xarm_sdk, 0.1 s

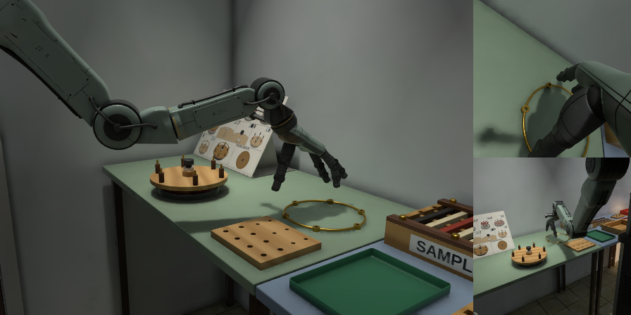R 729 -260 70, -7 -2 -100, 96 -26 -6, 115, tips 19 -14 147, 30 148 138, 6 183 122, -18 144 139. Base. Camera -20 -947 380, 60 77 -23, 79 -62 1
arm.set_servo_cartesian([728.7, -259.6, 70.4, -176.6, 2.0, 74.9])
arm.set_gripper_position(850)
arm.move_thumb(19.3, -13.7, 147.2)
arm.move_index(30.4, 147.7, 138.2)
arm.move_middle(5.6, 183.3, 122.1)
arm.move_ring(-18.3, 143.5, 139.2)
base.move(0.0, 0.0, 0.0)

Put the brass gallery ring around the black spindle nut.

arm.set_servo_cartesian([735.9, -302.2, 52.2, -176.7, 2.6, 73.7])
arm.move_thumb(19.6, -13.7, 147.2)
arm.move_index(30.5, 148.3, 138.0)
arm.move_middle(5.6, 182.7, 122.5)
arm.move_ring(-18.2, 143.0, 139.2)
